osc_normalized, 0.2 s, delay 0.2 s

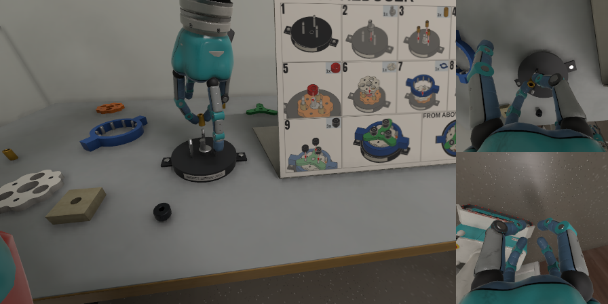R -155 -411 451, -2 0 -100, -89 45 1, 30, tips 0 -22 123, 21 0 123, 0 22 123, -21 0 123. L 352 245 901, 7 24 -97, 88 -48 -5, 6, tips 0 9 122, 77 0 122, 0 -10 124, -76 0 121. Base. Head 34 34. Camera 150 50 1015, 68 47 -57, 56 -83 0

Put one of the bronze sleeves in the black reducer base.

[0.000, 0.000, 0.000, 0.000, 0.000, 0.000, 0.52, 0.000, 0.000, 0.000, 0.000, 0.000, 0.000, 0.000, 0.000, 0.000, 0.000, 0.000, 0.000, 0.004, 0.002, -0.003, 0.006, 0.016, 0.001, 1.00, 0.000, 0.000, 0.000, 0.000, 0.000, 0.000, 0.000, 0.000, 0.000, 0.000, 0.000, 0.000, 0.000, 0.000, 0.000, 0.000, 0.000]
